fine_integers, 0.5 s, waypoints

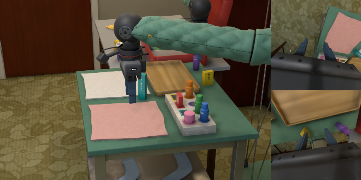R 461 -68 116, 0 0 -100, 0 -100 0, 53. L 835 454 213, 0 0 -100, 0 -100 0, 50. Camera 1026 1652 805, -15 -89 -43, -98 17 -1
46110,-6806,11627,31399,-42,23,5300,83471,45395,21265,31413,-10,-63,4959

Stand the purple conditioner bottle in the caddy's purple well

43095,-17542,11074,31397,-17,18,5005,83424,45378,21351,31430,-8,-64,4959
